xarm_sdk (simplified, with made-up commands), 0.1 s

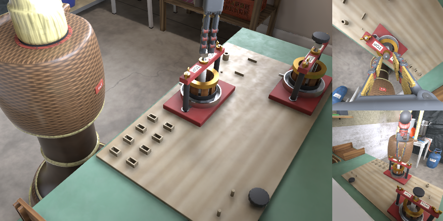R 557 77 1010, -2 0 -100, 36 -93 -1, 34. Camera 663 -780 1530, -19 70 -69, 96 26 0
arm.set_servo_cartesian([557.2, 77.4, 1010.0, -179.7, 1.0, 21.1])
arm.set_gripper_position(218)

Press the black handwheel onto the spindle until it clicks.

arm.set_servo_cartesian([571.8, 53.4, 1024.7, -179.7, 1.2, 21.6])
arm.set_gripper_position(431)
